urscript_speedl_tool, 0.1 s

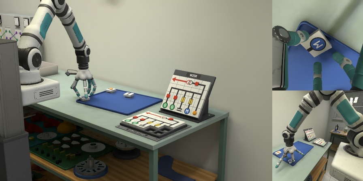R -309 664 2307, 0 100 0, 87 -1 49, 61, tips 0 -38 147, 113 -37 129, 23 31 147, -23 31 147, -112 -36 130. Base. Camera 1574, 0 27 96, 100 1 0

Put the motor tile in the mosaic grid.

speedl(in_tool([0.002, 0.001, 0.052, 0.00, 0.00, 0.00]), a=5)
rq_move(157)
set_thumb([0.000, 0.000, 0.000])
set_index([0.000, 0.000, 0.000])
set_middle([0.000, 0.000, 0.000])
set_ring([0.000, 0.000, 0.000])
set_little([0.000, 0.000, 0.000])
set_base([0.000, 0.000, 0.00])
